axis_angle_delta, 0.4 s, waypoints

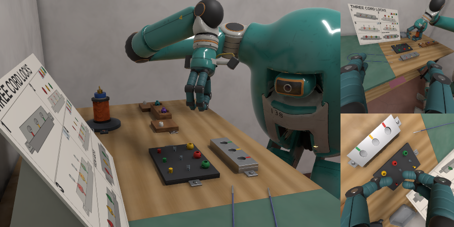R 494 -102 119, 33 12 -94, 90 27 35, 18, tips 0 -18 129, 12 17 130, -12 17 130. L 452 270 216, 36 -87 -33, -91 -41 8, 126, tips 0 75 145, 12 -74 147, -12 -74 147. Base. Camera 1120 312 338, -75 -60 -29, -62 78 -2

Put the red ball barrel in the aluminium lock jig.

right position: 2.3 1.1 -9.9; rotation: -0.34 0.94 0.02 20.1; gripper: 1.8; thumb: 0.0 0.0 0.0; index: 0.0 -0.1 0.0; middle: 0.0 -0.1 0.0
left position: 0.0 0.0 0.0
